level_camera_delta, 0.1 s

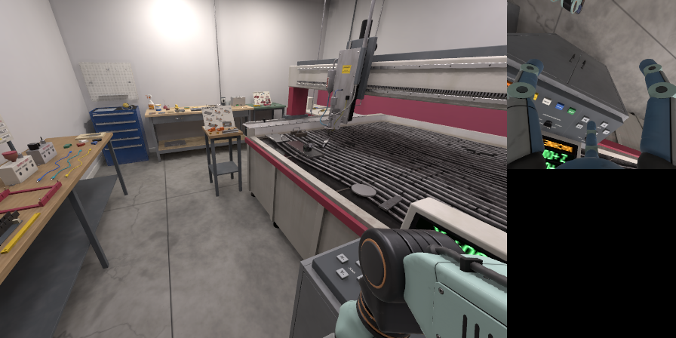R 166 437 148, 0 100 0, -42 0 91, 142, tips 0 -82 147, 71 41 147, -71 41 147. Base. Head 65 26. Camera 1550, 0 44 90, 100 0 0

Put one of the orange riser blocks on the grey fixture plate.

R500500500 B504525559
